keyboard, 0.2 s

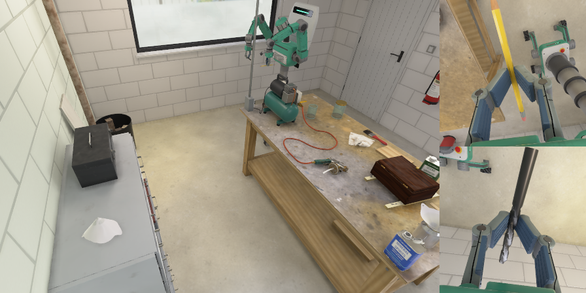R 329 942 2896, 0 100 0, -93 0 -36, 10. L 504 907 2559, 0 100 0, -34 0 94, 7. Base. Camera 1236, 0 61 79, 100 -1 0

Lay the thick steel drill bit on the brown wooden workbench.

R> x4 L> x6 B -46 -1 0.0
